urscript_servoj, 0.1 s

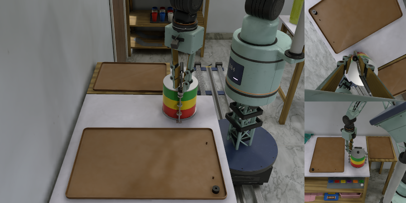R joints -23 28 124 0 28 -7, 585 236 198, 0 0 -100, 49 -87 0, 32. Torso joints 149. Base. Camera 1088 1148 867, -31 -75 -59, -92 38 0
servoj([-0.4004, 0.4829, 2.1719, 0.0057, 0.4856, -0.1163])
rq_move(208)
set_torso([0.149])
set_base([0.000, 0.000, 0.0000])

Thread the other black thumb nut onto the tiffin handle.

servoj([-0.4246, 0.4532, 2.1332, 0.0040, 0.5558, -0.1166])
set_base([0.000, 0.000, -0.0002])
